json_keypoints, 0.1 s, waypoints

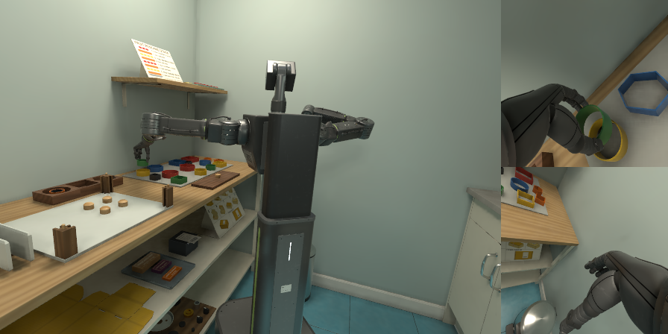R 406 -287 226, 0 0 -100, 100 0 0, 81, tips 13 -10 103, 18 89 104, 3 90 105, -11 90 102, -24 88 86. L 546 565 93, 1 1 -100, -72 -69 -2, 54, tips 13 -6 104, 20 -73 105, 5 -74 105, -8 -35 47, -18 -35 43. Base. Camera -1004 483 406, 92 -33 -22, -32 -95 6
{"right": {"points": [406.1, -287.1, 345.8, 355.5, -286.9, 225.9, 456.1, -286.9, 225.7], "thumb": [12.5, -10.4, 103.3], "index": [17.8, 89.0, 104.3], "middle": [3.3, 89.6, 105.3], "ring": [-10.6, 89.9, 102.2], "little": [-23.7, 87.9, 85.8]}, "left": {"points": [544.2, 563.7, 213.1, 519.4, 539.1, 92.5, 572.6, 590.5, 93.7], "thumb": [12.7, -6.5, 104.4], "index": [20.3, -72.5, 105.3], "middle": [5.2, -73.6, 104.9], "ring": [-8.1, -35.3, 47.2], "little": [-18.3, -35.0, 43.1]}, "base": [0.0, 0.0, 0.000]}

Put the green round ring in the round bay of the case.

{"right": {"points": [406.0, -287.9, 345.6, 355.6, -287.8, 225.6, 456.2, -287.8, 225.5]}, "left": {"points": [500.7, 604.5, 214.1, 480.3, 584.3, 93.8, 523.1, 626.0, 94.4], "thumb": [13.8, -20.9, 103.2], "index": [19.8, -65.0, 105.2], "middle": [5.2, -65.8, 103.9], "ring": [-8.2, -35.0, 47.2], "little": [-17.9, -34.6, 43.4]}, "base": [-0.1, 0.3, -0.001]}
